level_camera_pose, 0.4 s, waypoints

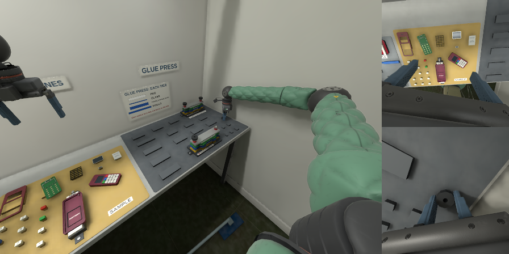R 264 533 865, 0 100 0, 16 0 99, 35. L -511 225 367, 0 100 0, 92 0 38, 110. Base. Camera 548, 0 59 81, 100 0 0
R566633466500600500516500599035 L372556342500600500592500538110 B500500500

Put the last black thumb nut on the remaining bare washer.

R566626466500600500515500599029
